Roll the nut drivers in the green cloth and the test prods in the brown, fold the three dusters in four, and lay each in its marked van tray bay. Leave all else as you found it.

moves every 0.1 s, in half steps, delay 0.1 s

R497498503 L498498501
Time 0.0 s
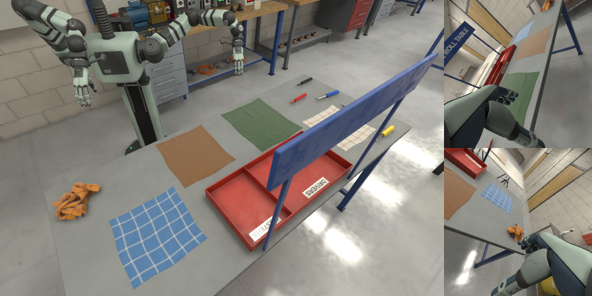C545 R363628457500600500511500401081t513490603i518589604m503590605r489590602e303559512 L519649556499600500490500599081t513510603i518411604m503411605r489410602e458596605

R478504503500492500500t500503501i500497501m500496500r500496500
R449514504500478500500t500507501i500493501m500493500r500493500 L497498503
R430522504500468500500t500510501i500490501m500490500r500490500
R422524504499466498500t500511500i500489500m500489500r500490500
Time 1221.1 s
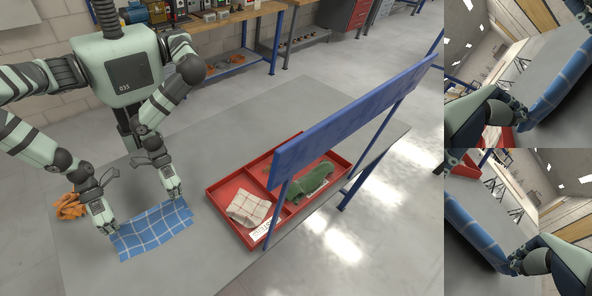C545 R419664331507599488556486419000t512534605i519541605m504542606r490538603e365559351 L459664359508599488444514582000t513467606i518457606m505457606r490462602e478576412

R504468499505500503500 L504468499504500505500
R500468506503500503500 L500468506505500503500
R496468508503500503500 L497468509505500503500e511484507
R497468509506500504500 L497468509505500503500
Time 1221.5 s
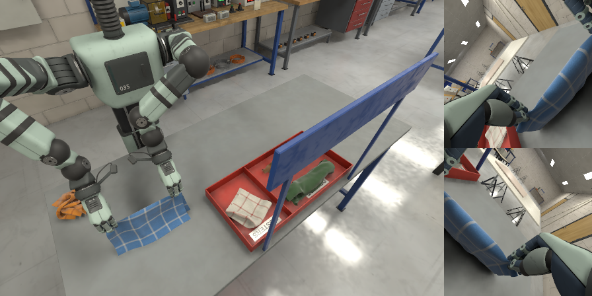C545 R419657330505600492556490418000t512534605i519541605m504542606r490538603e365552354 L460657359505600492444510582000t513467606i518457606m505457606r490462602e481571413

R497468509506500504500 L497468509505500503500
R497470509505500503500 L497470509506500504500
R492478515505500503500 L492478515
R488486521503500503500 L488488523503500503500e495482504
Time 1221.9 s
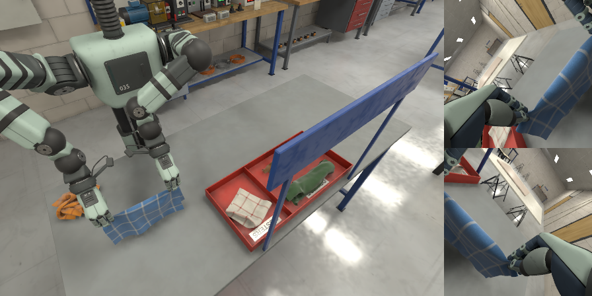C545 R418651332503600496557495418000t512534605i519541605m504542606r490538603e363546358 L459651360503600495443505582000t513467606i518457606m505457606r490462602e483566415

R487492525503500503500 L485492526505500503500e490480503
R487494525503500503500 L487492525505500503500e490480503
R487492523503500503500 L487492525e490480503
R487492523503500503500 L487496525503500503500e490484501
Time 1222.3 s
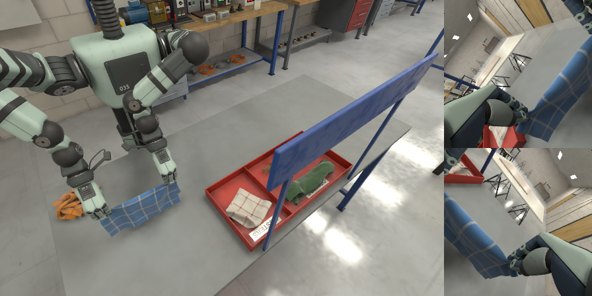C545 R414649337500600499557499418000t512534605i519541605m504542606r490538603e361542360 L455649366501600498443502582000t513467606i518457606m505457606r490462602e480561416

R488498523505500503500 L488500523505500503500e490488501
R490506520505500503500 L490504520505500503500e489492499
R490508520503500503500 L490508520505500503500
R489506518503500503500 L489508518503500503500
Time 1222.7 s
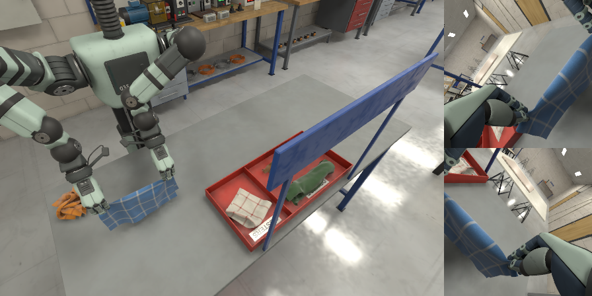C545 R412650341498600502557503418000t512534605i519541605m504542606r490538603e361541361 L453650370499600502443498582000t513467606i518457606m505457606r490462602e478559416

R494504513 L494506513
L498500507
hold
hold
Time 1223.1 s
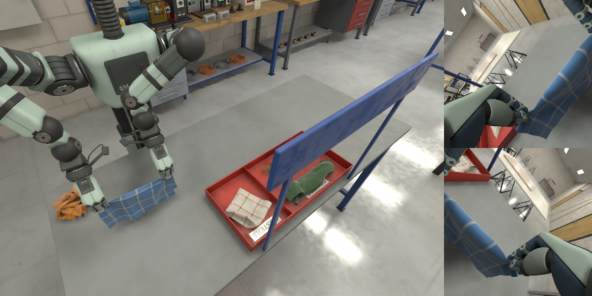C545 R411651343497600503557504418000t512534605i519541605m504542606r490538603e361542361 L452651371498600502443497582000t513467606i518457606m505457606r490462602e478559416

hold
hold
R501510502 L501512502503500501500
R502520499503500501500e499524485 L502522499505500503500
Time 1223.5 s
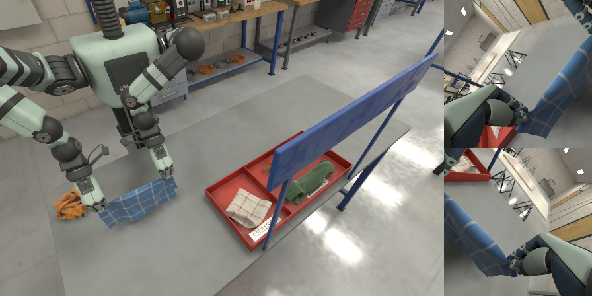C545 R411651343497600503557504418000t512534605i519541605m504542606r490538603e361542361 L452651371498600503443497582000t513467606i518457606m505457606r490462602e478559416

R504520494504500501500e504522486 L504522494
R508514491505500503500e511514490 L508516491503500501500
R508512491e516510491 L508512491503500503500
R508512491503500503500 L510510492503500503500
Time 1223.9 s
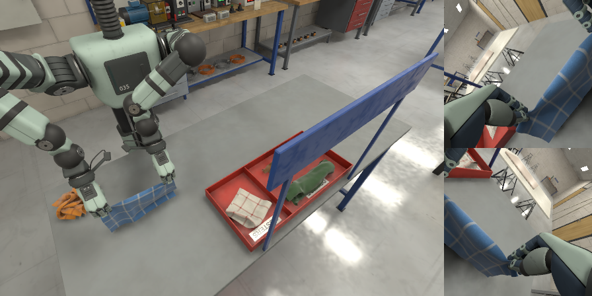C545 R412655341496600506557507418000t512534605i519541605m504542606r490538603e362545358 L453656369496600506443493582000t513467606i518457606m505457606r490462602e479562415

R509510489503500503500 L511510490503500503500
R511510488503500503500 L511512488503500503500
R510510486503500501500 L510510486503500503500
R510512486503500501500 L512510486503500503500
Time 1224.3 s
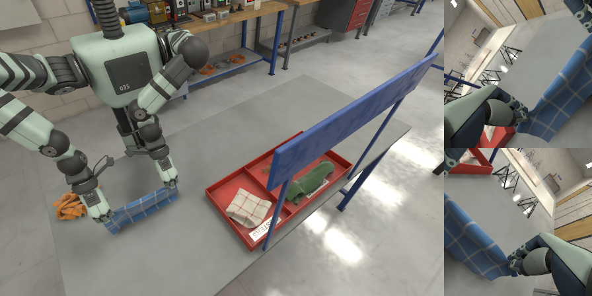C545 R414658338494599508556511418000t512534605i519541605m504542606r490538603e365547357 L455658366494599509444489582000t513467606i518457606m505457606r490462602e481565415

R510510486503500503500 L512512486503500501500
R511510488503500503500 L510512486503500501500
R512512486503500501500 L511512488503500501500
R512514486503500501500 L511514488503500501500
